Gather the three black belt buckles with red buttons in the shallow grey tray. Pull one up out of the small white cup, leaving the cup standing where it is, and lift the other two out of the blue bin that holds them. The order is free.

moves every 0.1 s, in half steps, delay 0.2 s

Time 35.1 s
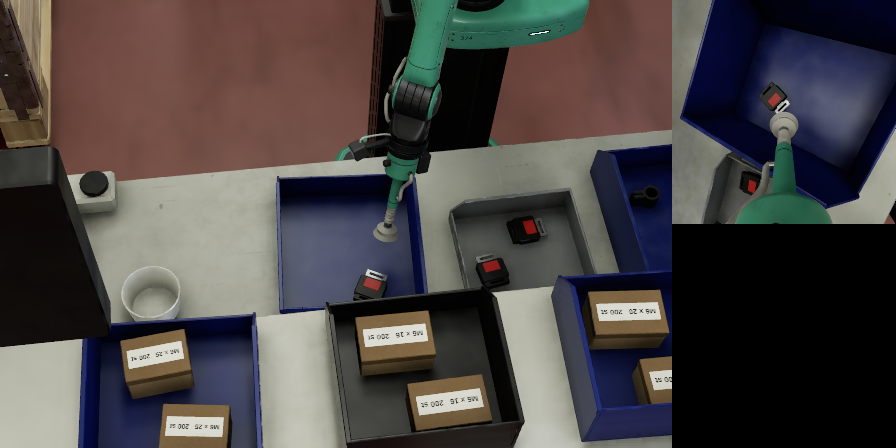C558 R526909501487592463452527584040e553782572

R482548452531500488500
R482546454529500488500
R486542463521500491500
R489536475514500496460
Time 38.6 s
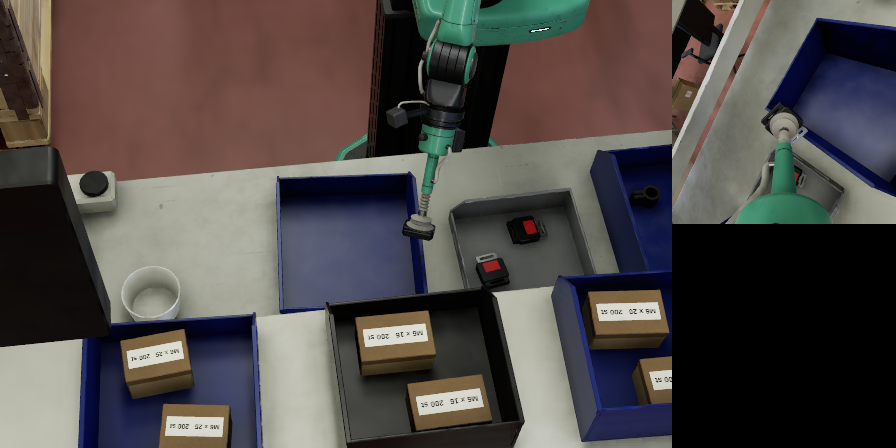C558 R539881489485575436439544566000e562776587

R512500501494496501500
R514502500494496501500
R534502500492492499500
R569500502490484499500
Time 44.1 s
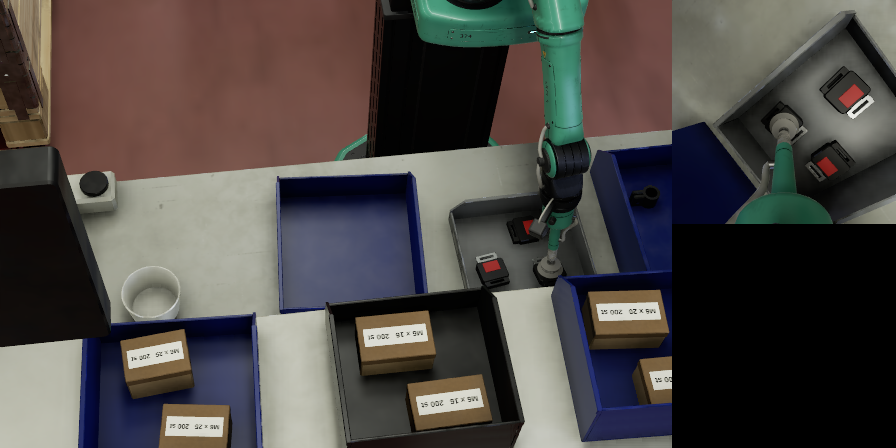C558 R600926494506597477411516543040e583799556

hold
hold
hold
hold
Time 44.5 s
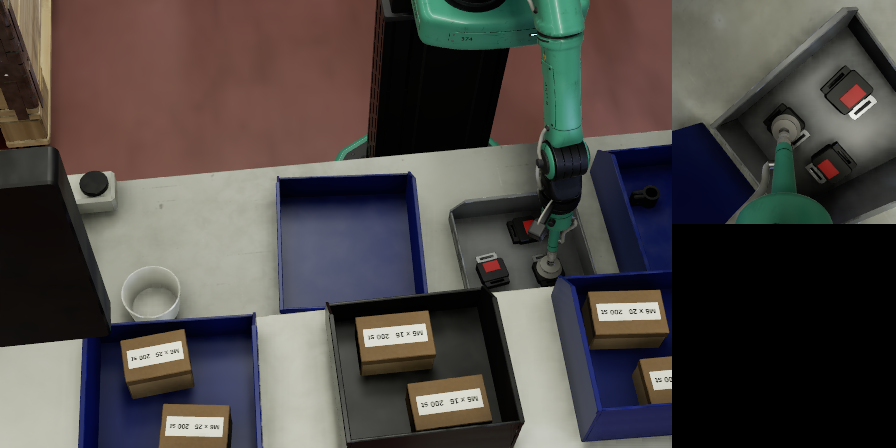C558 R600928494506597477411516543040e583798557

R497468508494500497500
R495436513487500495500
R495414511477500493500
R497412506469500492500
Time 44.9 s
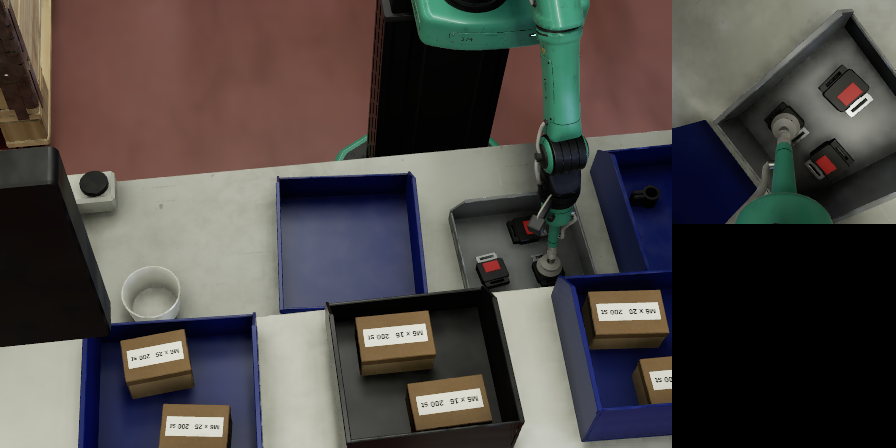C558 R600924495508596474411518542040e582796558

R498422502471500491500
R500438500475500493500
R498446500477500493500
R498456500483500494500
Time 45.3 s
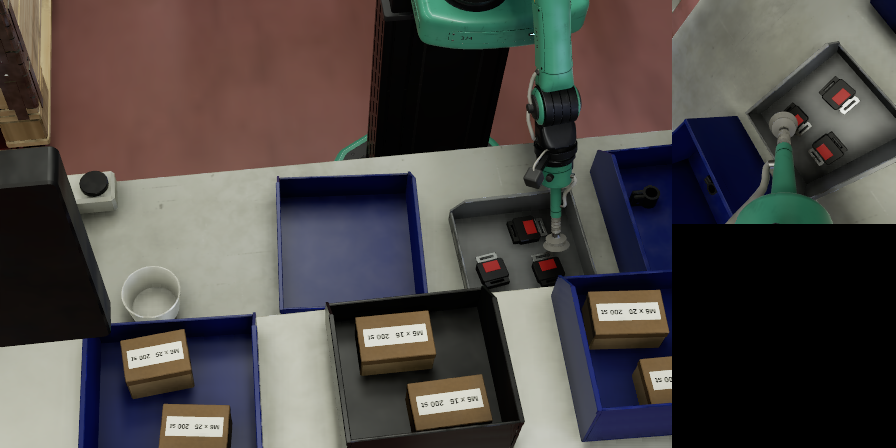C558 R600906496513589455413531537040e578784573

R498470500489498495500
R496482500494498497500
R496486500494498497500
R496486500494500497500
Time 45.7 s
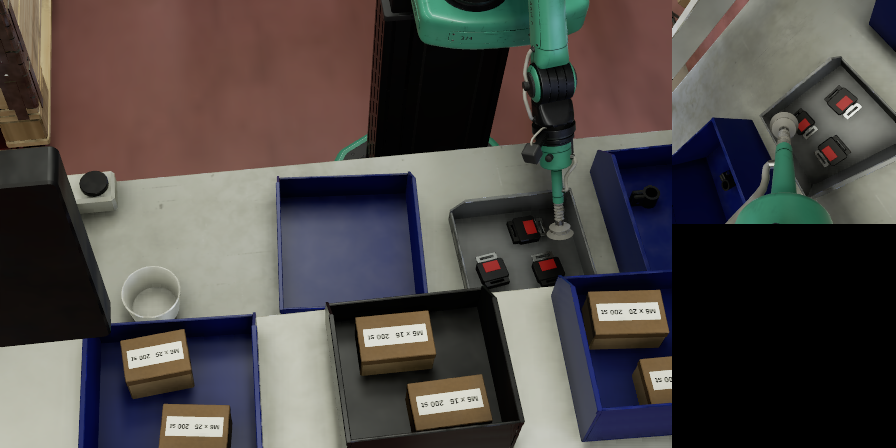C558 R600899496515583446413537534040e576781582

R498484500494500497500
R494484499494502499500
R492484497494502501500
R498482500494500499500
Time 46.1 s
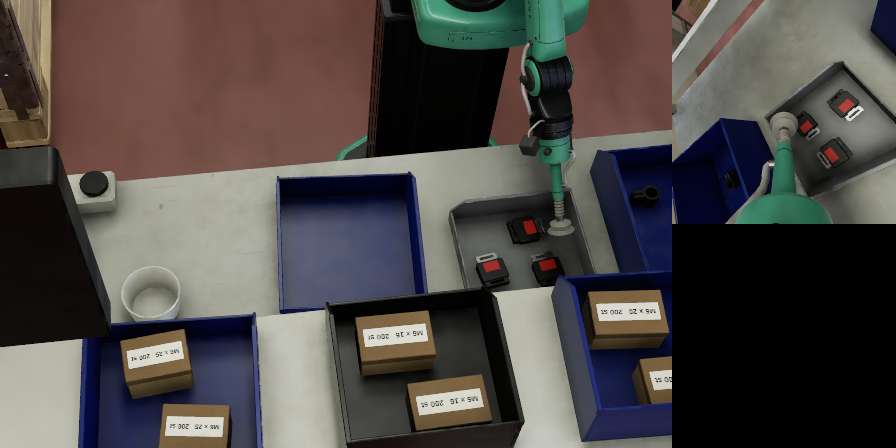C558 R600896497517579442414541531040e575780584

R502482502494498497500
R500484502494498497500
R498484502494500497500
R498472500489500495500
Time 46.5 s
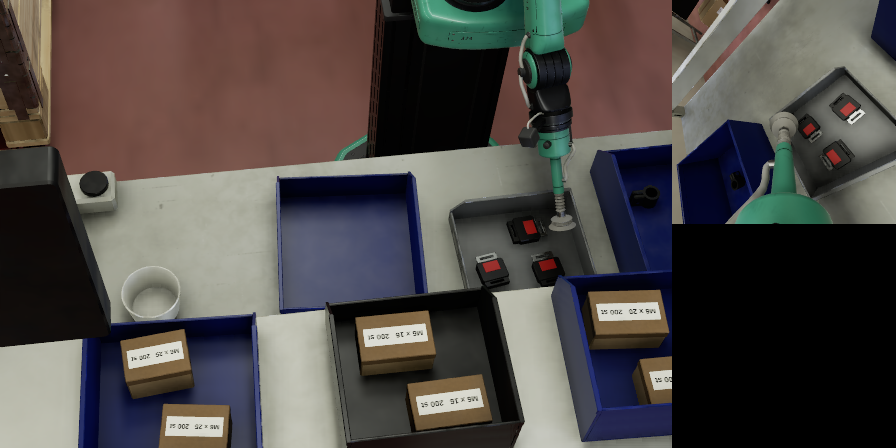C558 R600892496517576438415543529040e574779587

R498460500483500494500
R498470502
R498488502496500498500
hold
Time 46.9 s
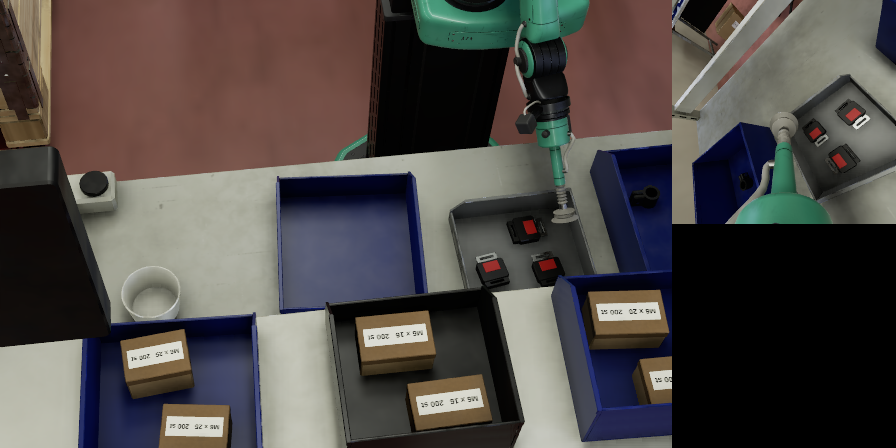C558 R599886497520570431416548525040e573777592

hold
hold
hold
R496498502
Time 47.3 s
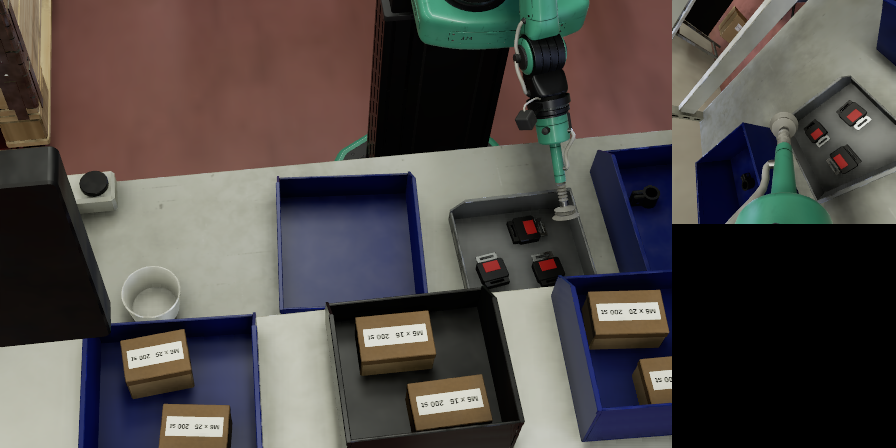C558 R600885497520570431416549525040e573777593

R497498504
hold
hold
hold
hold
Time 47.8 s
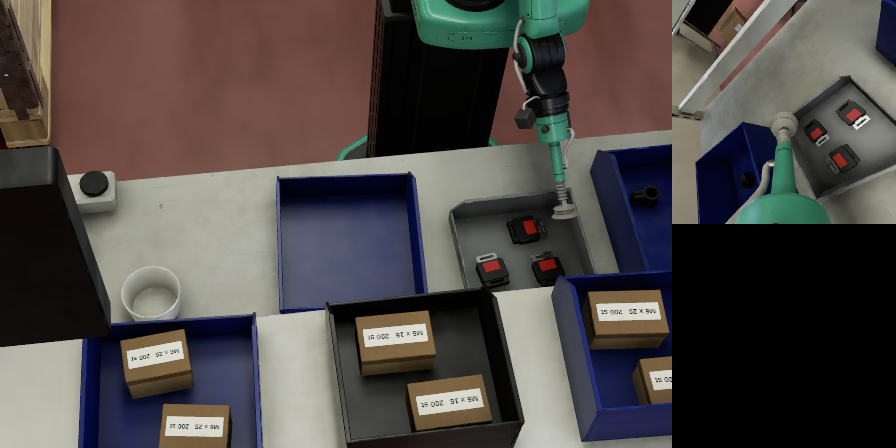C558 R599885497520569431416549525040e573777593

hold
hold
hold
hold
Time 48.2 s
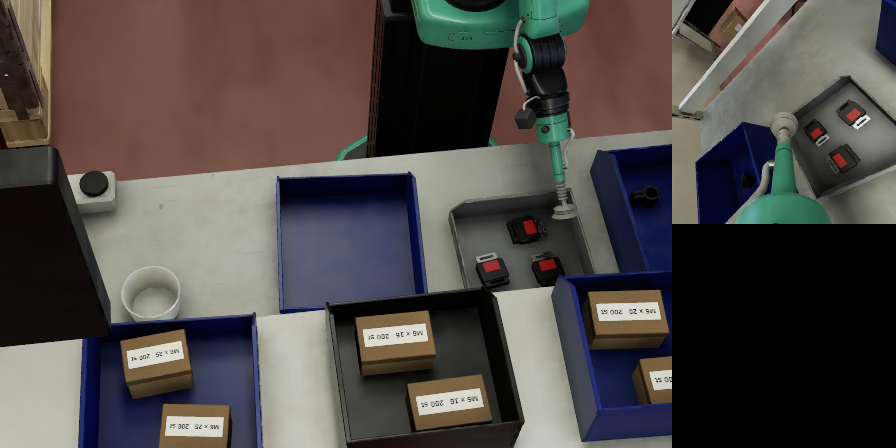C558 R600885497520570431416549525040e573777593

hold
hold
